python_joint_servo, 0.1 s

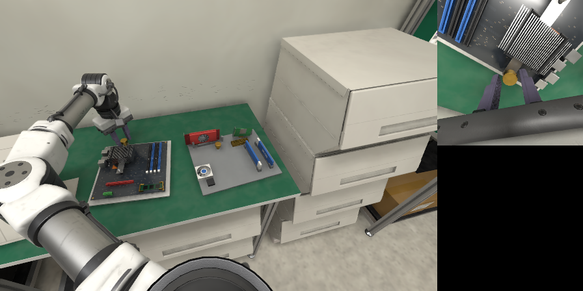R joints -58 93 95 64 -95 -87 126, 820 286 65, 0 0 -100, -74 67 0, 32. Torso joints 626. Base. Camera 250 -8 598, 69 -7 -72, -10 -99 0
arm.servo_j([-1.016, 1.625, 1.651, 1.121, -1.653, -1.525, 2.203])
arm.gripper.move(0.032)
torso.move(0.626)
base.move(0.000, 0.000, 0.000)

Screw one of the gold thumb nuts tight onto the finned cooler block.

arm.servo_j([-1.016, 1.624, 1.656, 1.121, -1.655, -1.520, 2.019])
arm.gripper.move(0.000)
torso.move(0.628)
